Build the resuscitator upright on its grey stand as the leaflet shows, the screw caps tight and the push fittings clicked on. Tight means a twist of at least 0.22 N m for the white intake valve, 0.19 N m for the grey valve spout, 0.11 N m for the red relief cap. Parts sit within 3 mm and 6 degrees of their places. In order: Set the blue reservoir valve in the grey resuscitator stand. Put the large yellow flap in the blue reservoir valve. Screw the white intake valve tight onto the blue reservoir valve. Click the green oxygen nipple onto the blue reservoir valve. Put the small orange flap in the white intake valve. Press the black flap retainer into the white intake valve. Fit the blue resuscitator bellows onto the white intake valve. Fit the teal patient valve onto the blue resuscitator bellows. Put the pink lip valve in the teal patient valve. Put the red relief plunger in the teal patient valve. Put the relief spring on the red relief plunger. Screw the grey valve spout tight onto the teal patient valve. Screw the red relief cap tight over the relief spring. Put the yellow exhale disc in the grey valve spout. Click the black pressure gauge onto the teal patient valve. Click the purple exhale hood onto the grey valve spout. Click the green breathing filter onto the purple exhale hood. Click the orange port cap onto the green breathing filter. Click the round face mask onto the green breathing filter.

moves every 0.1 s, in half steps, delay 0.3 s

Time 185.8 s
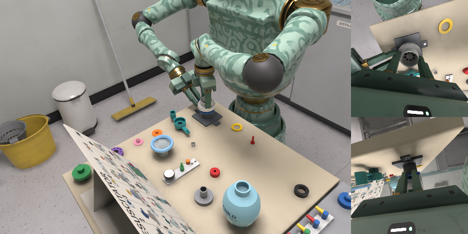C539 R506669473550554432581500559013e450621573 L512662463500600500504500400045e543596399

L501500498499610502500
L501500498499612502500
L501500498499610502500e508532503
L501498498499608502500
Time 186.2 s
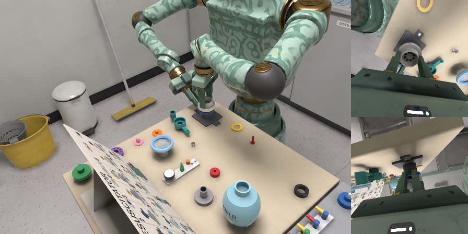C539 R506669473550554432581500559013e450621573 L512662463500600500431501427045e545602399

L500498497499610502500
L498500499499612502500
L498500499499610502500e506530505
L498498499500610503500
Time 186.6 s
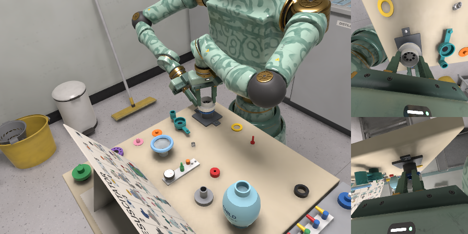C539 R506669472550554432581500559013e450621573 L512662463500600500400500500045e546608399

L498498499500610503500
L498498499500610503500e510532507
L498500499500610503500
L498500499500612503500
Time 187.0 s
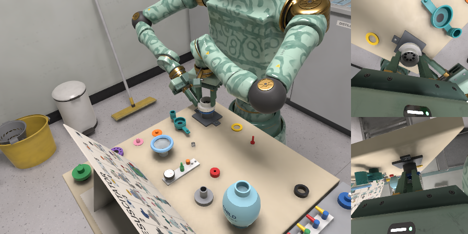C539 R506669473550554432581499559013e450621573 L513662463501600500432500573045e547614401

L498498499500608503500e509532511
L498498499500610503500
L498500499500610503500
L500500500499596502500e508528513
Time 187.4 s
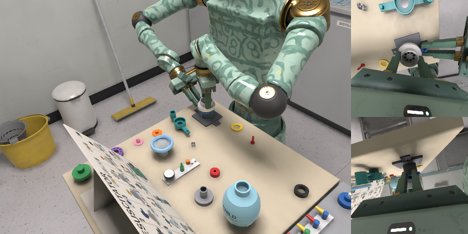C539 R506669473550554432581499559013e450621573 L513662463501600500507500600045e549620403

L500500500500566500500
L500498500500542500500
L500498500500528500500
L501500498500520500500
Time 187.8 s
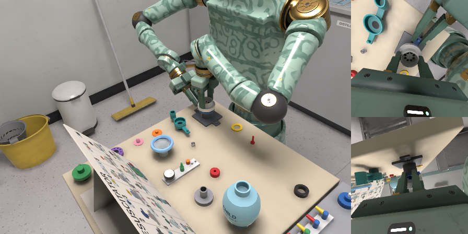C539 R506669473549554432581499558013e450621573 L512662463500600500571500570045e551626405

hold
L500500500
hold
hold
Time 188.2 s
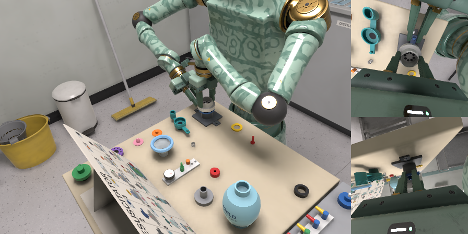C539 R506669473550554432581499558013e450621573 L512662463500600501582500557045e551627406

R498500499500500503521 L500500500500504500510
L500500500500504500508
hold
hold
R498494506 L502494501
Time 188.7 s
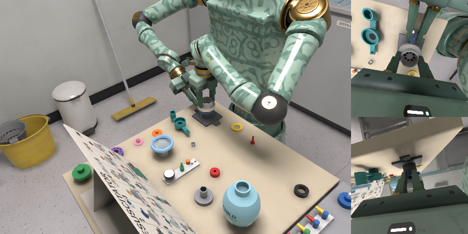C539 R506669473549554432581500558034e450621573 L512662463500600500583500556055e551627406

R492488514 L502488501
R481478526 L500478500
R472468539 L500470500
R467462548500500500520 L493466480500486500500
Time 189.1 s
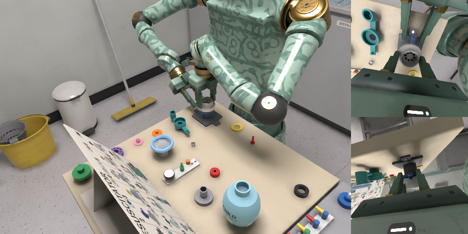C539 R506668473549555432581500558034e450619575 L512662463500600501583499556053e551626405

R464458553 L478468442498464499500
R462458552 L463476409500444500496e533472462
R464458550 L456488391500434500500e543484465
R462456552 L452498379500428500496e543488472
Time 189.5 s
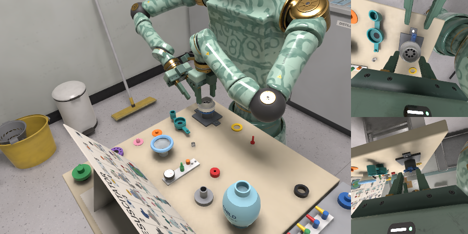C539 R499661482549555432581500558049e450609587 L511655460500600500578500562053e550618401

R463456555 L452506376499426502500e535492479
R463456555 L452514379499426502496e525498486
R462456552 L451518377497426500500e514500495
R471466540 L451524380498428499496
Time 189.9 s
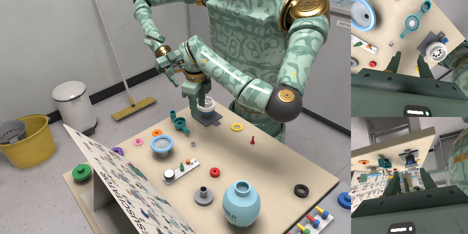C539 R491652493549555432581500558054e455601601 L501653436500600501540499592045e559616395

R487484521 L455530388499432502500
L464534410499444502496
L475534435499462502500
R500500500 L485526462497478500496
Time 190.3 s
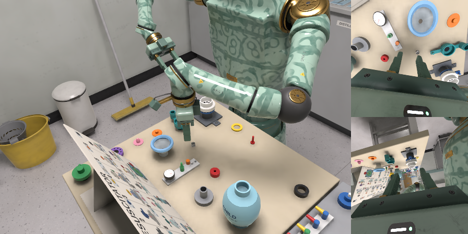C539 R484644503549555432581500558054e461595610 L491658410501600501486499599037e560616394

L493512485
L498502499499498502496
hold
L502500501499500502497
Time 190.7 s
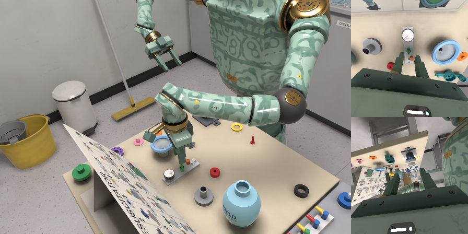C539 R484644503549555432581500558054e461595610 L487664398501600501462500592029e558617396

hold
hold
L503500502500476500500
L506502502501452498500
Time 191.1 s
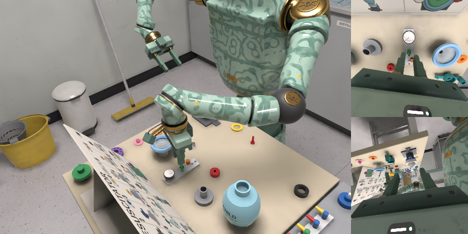C539 R484644503549555432581500558054e461595610 L487664398500600500461500592022e558618396

L508502503501442498500
L508502503500446500500
L506506502500466500500
L503512502
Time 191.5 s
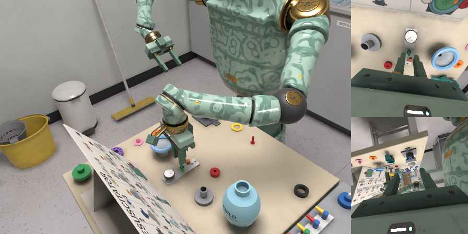C539 R484644503549555432581500558054e461595610 L487665398500600500441500581022e559617395

L502520501
L500524500
L500526500
L500522500
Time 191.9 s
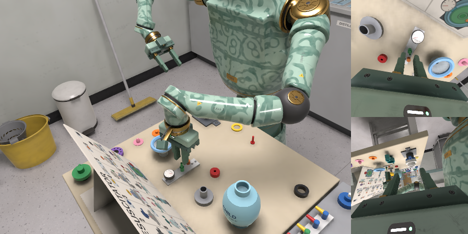C539 R484644503549555432581500558054e461595610 L488667399500600500426500567022e560618395

L500514500
L502508501500500500495
hold
L500500500499500502495
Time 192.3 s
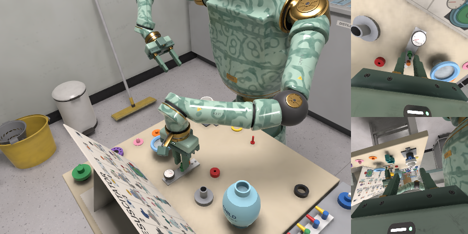C539 R484644503549555432581500558054e461595610 L488672398500600500426500567022e560620396

L500498500
L502498501500500500497
hold
L500498500500500500497
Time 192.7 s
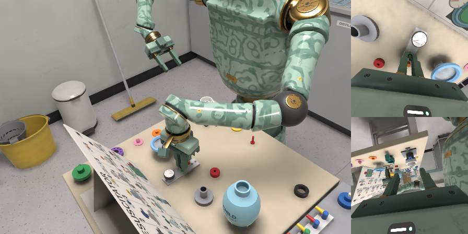C539 R484644503549555432581500558054e461595610 L488673398500600500426500567012e560621396

hold
L500496500
L502484501
L502468507500498500500
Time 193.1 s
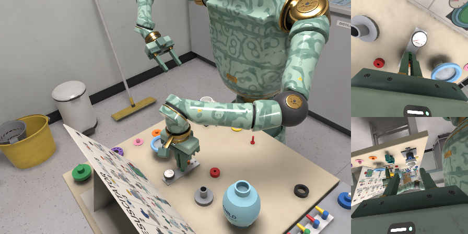C539 R484644503549555432581500558054e461595610 L488672398500600500426500567006e560620396

L509454539500484500500
L517450575501466498500
L526454603501454498500
L528460617501448498500
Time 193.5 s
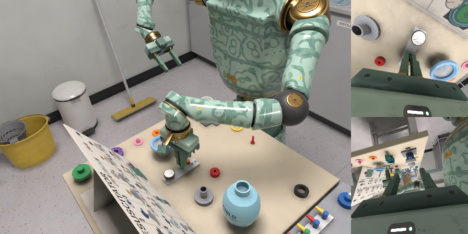C539 R484644503549555432581500558054e461595610 L489668400500600500425500566006e561617395

L529468620501446498500
L529474623501444498500
L530474626502444497500
L530472626502444497500e443464520
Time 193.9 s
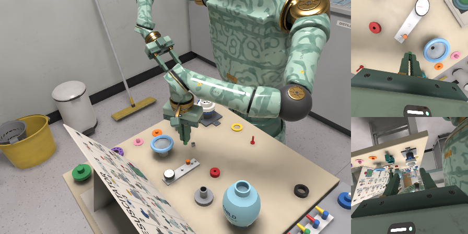C539 R484644503549555432581500559054e461595610 L494658425499600499405500532006e558611393

L529470623501444498500e436460530
L529472620501446498500
L528492612501450498500
L524518599501456498500
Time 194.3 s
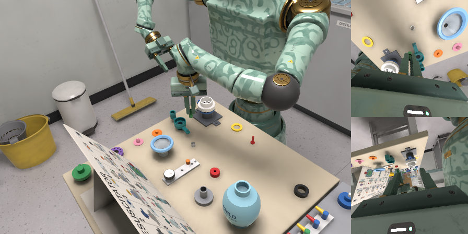C539 R484645503549555432581500559054e461595610 L499653448500600499400500496006e547602397

L517532572501468498500
L510534544503480500500
L505524521502490501500
hold
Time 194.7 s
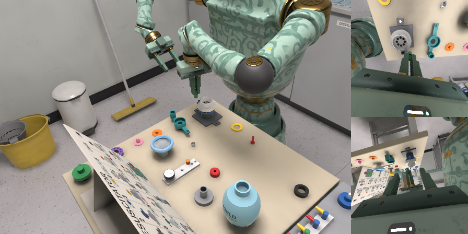C539 R484645503549555432581500559054e461595610 L504653470500600499407500463006e535598407

hold
hold
L505504496
L510508493501500498500
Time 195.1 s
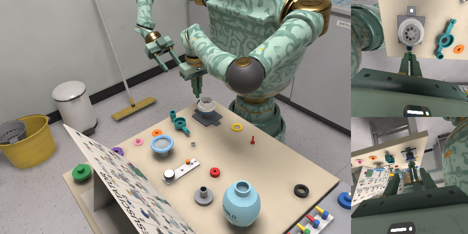C539 R484644503549555432581500559054e461595610 L505657474500600500410500457006e534600408

L509510494e509518494
L503510500
L500510500
L500510500
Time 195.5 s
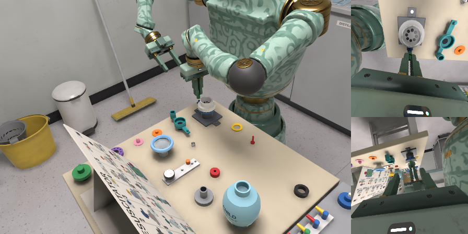C539 R484644503549555432581500558054e461595610 L506658473501600500410501457006e535602407

L500510500
L500508500
L502508501
L502506501
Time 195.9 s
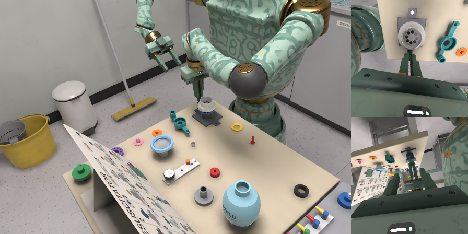C539 R484644503549555432581500558054e461595610 L506661473501600500410501457006e536605407

L500510500
L500514500
L503514500
L503518500
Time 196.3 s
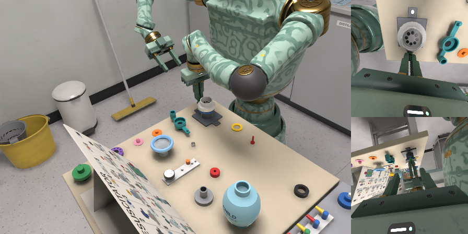C539 R484644503549555432581500558054e461595610 L506663473501600500410501457006e536606408

L501518498500500500500
L502518497
hold
hold
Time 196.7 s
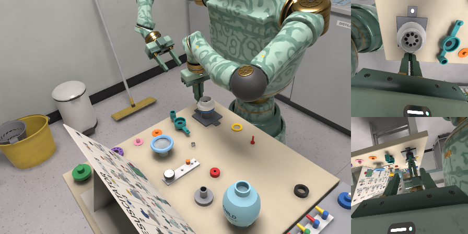C539 R484644503549555432581500558054e461595610 L506663473500600500410500457006e536607408

L504524498
L504528498
L502528497
hold
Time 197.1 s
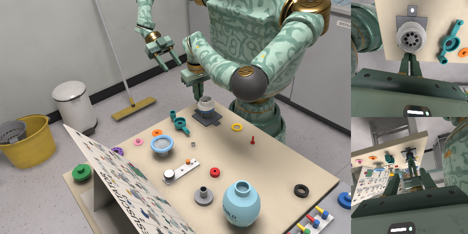C539 R484644503549555432581500558054e461595610 L506664474499600501410500457007e536607408

L505514496
L505502496
L505490496
L504482498
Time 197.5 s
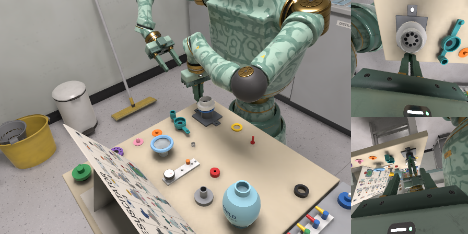C539 R484644503549555432581500558054e461595610 L506664474499600500410500457007e536607408

L503484500
hold
L500498500
hold
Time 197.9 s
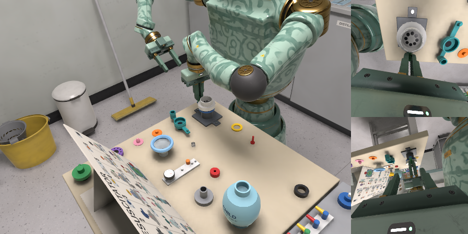C539 R484644503549555432581500559054e461595610 L506662473500600500410500457007e536605407

hold
L500496500
L500492500
L502484501
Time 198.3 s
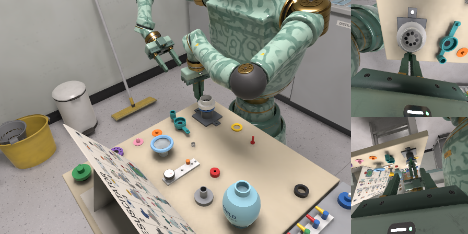C539 R484644503549555432581500558054e461595610 L506661473500600500410500457007e536604407

L502478501
L498482506
L495490514
L495494511
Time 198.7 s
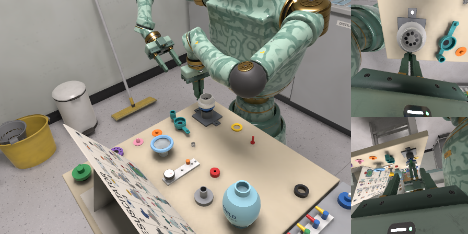C539 R484644503549555432581500558054e461595610 L506658473500600500410500457007e535602407

hold
hold
hold
hold
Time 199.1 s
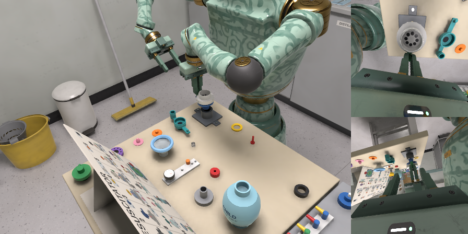C539 R484644503549555432581500558054e461595610 L505657475500600500410500457007e533600408

L502496497502498501500
L506494492
L505496489502496501500e513508489
L504498491502496501500
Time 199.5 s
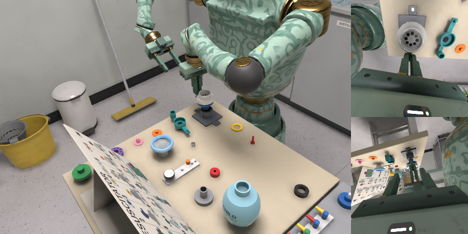C539 R484644503549555432581500558054e461595610 L505657474500600501410500456007e534600408

hold
hold
hold
L500500500
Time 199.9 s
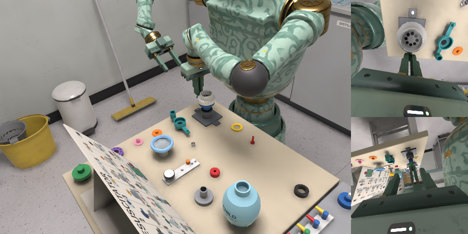C539 R484644503549555432581500558054e461595610 L506656473499600502411500454007e536602406

L501502498
L501504498
L502506501
L502506501
L500504500
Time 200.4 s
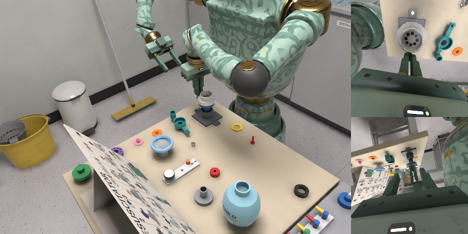C539 R484644503549555432581500558054e461595610 L506657473499600502411500454007e536602406

hold
hold
hold
L503508500
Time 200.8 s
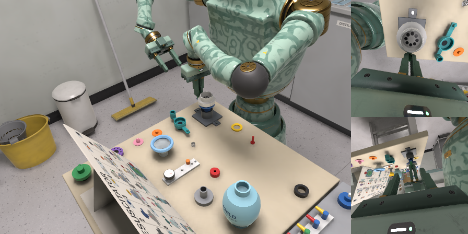C539 R484644503549555432581500558054e461595610 L506658473499600502411500454007e537603406

L503514500
L503520500500500500500
L504522495
L505522494
L507522490
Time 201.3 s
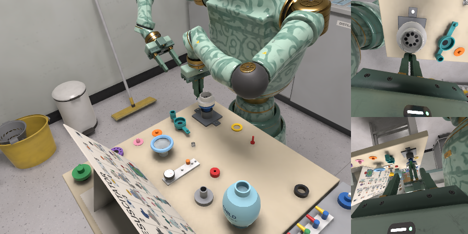C539 R484645504549554432581500558054e461595610 L505659474498600502411500454007e537604406

L508520489
R502498497 L509516487
R502498497500500500500 L509514487
hold
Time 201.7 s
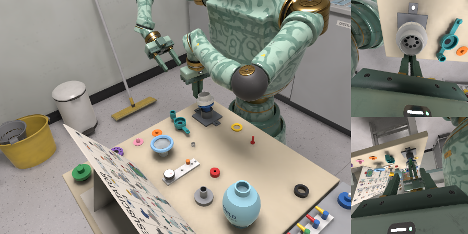C539 R484645504549554432581500558054e461595610 L505661474498600503411500454007e537606407

hold
hold
L508508489
L506504492
